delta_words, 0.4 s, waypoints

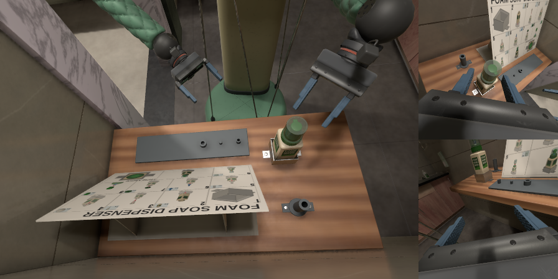R -86 663 458, 66 27 -70, -73 1 -68, 110. L 175 474 244, -53 60 -59, -75 0 66, 61. Camera 690, -11 92 37, 99 12 0

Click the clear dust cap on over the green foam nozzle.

R right 0 tipaway 0 L right 58 up 37 near 24 cw 1
